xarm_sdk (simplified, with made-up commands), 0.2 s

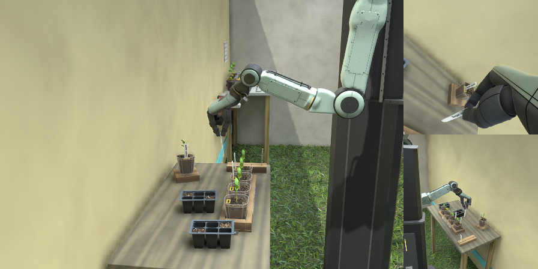R 189 -484 233, -22 -7 -97, 24 -97 1, 0, tips 19 49 149, 22 66 151, 8 53 86, -14 49 76. Base. Camera 1457 215 633, -82 -51 -27, -52 85 -3
arm.set_servo_cartesian([189.5, -484.0, 233.1, 179.2, 13.5, 13.8])
arm.set_gripper_position(0)
arm.move_thumb(19.3, 49.0, 149.1)
arm.move_index(22.3, 66.2, 150.7)
arm.move_middle(8.0, 52.7, 85.8)
arm.move_ring(-13.7, 48.6, 76.3)
base.move(0.0, 0.0, 0.0)

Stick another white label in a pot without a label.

arm.set_servo_cartesian([243.8, -459.2, 243.8, 178.8, 13.3, 13.8])
arm.move_thumb(20.1, 52.1, 148.2)
arm.move_index(22.8, 62.4, 149.6)
arm.move_middle(8.0, 52.6, 85.9)
arm.move_ring(-13.7, 48.6, 76.8)
